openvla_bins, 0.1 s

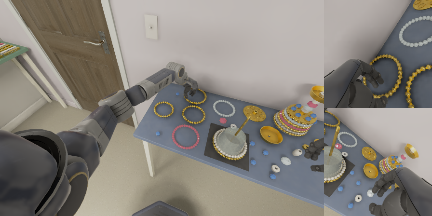R 439 155 413, 0 65 76, 36 -71 60, 19, tips 15 30 125, 24 64 125, 7 64 125, -10 40 66, -21 39 60. L 155 -74 823, 0 65 76, -78 47 -41, 24, tips 15 -27 125, 24 -66 125, 7 -66 125, -10 -40 66, -21 -39 60. Base. Camera 630, 0 -65 -76

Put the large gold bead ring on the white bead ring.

128 128 128 128 128 128 50 128 128 128 128 128 128 128 128 128 128 128 128 128 128 128 128 128 128 128 128 128 64 128 128 128 128 128 128 128 128 128 128 128 128 128 128 128 128 128 128
